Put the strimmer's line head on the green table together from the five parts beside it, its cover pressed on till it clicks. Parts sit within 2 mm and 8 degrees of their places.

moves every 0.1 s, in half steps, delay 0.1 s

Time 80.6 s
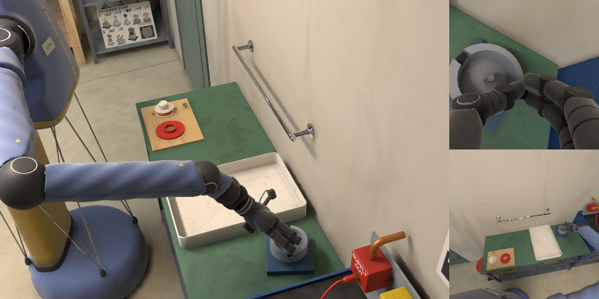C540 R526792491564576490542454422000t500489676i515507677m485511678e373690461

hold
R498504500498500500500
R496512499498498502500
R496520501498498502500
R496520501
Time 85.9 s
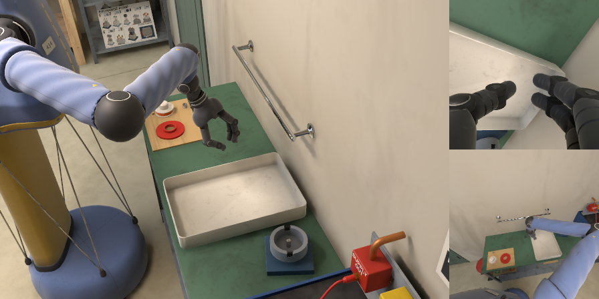C540 R480779598540592495569473567022t500477677i515521678m485522678e426674501

R452502617484454515500e571418618
R449506615484452515500e563442618
R449508615486452514500e554480609
R450510617488452516500e547500606
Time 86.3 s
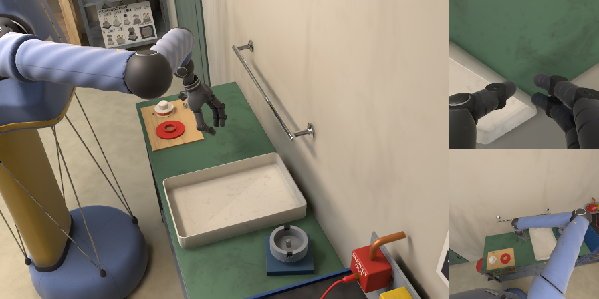C540 R470780623533594496545488589022t500477677i515521678m485522678e442661526

R452510617488450516500e543500609
R452510617490450516500e537474618
R451510615490452514500e531468621
R451514615492452513500e526490611
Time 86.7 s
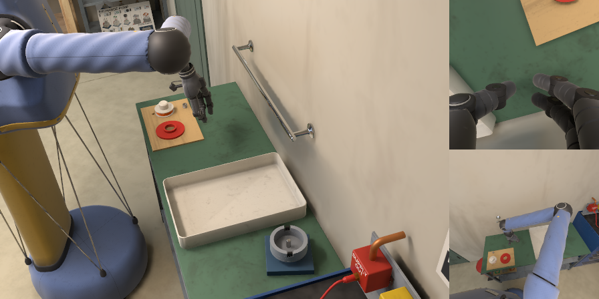C540 R460783646524597497512500599022t500477677i515521678m485522678e451658551

R451514615494452515500e520512604
R451512615494450515500e518518600
R452514617496450515500e513522607
R452516617498450514500e508520604
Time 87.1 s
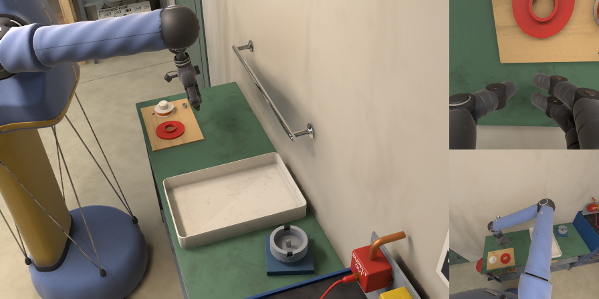C540 R448787673513599498472506596022t500477677i515521678m485522678e456658581

R452516617498450512500
R453518613500452512500
R456524606502454512500
R464540581502464510500
